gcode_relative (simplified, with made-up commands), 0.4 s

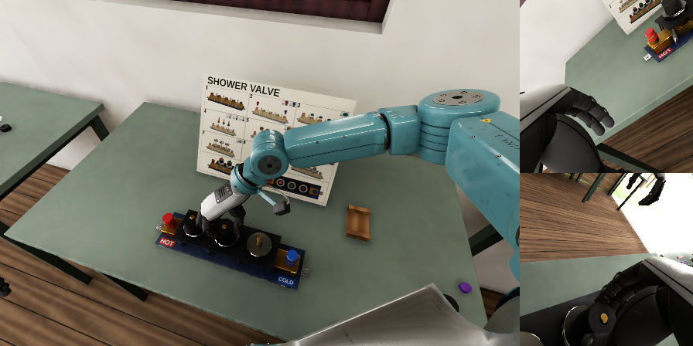R 389 -34 112, -1 0 -100, 8 100 0, 34, tips 16 21 124, 25 70 126, 6 71 125. L 341 390 154, 0 0 -100, -90 44 0, 56, tips 15 -11 124, 24 -82 126, 6 -83 125. Base. Head -19 50. Camera 111 -24 621, 61 -20 -77, -32 -95 0

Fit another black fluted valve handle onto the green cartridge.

T1 G91 G1 X-0.2 Y0.2 Z-5.1 A0.0 B0.0 C0.0 S19.4
T1 M100 (thumb) -0.1 -3.8 1.1
T1 M100 (index) 0.4 2.0 -0.2
T1 M100 (middle) 0.0 1.5 0.5
T2 G91 G1 X0.0 Y0.0 Z0.0 A0.0 B0.0 C0.0 S55.7
